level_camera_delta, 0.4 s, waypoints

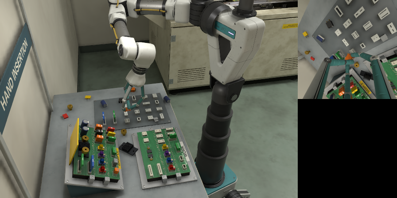R -107 801 976, -30 95 1, 52 17 -84, 26, tips 0 19 187, 17 10 200, -17 10 201. Base. Camera 892, 0 61 79, 100 1 0

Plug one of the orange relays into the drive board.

R572490455452516472485t500500500i489498497m512499497 B500501500
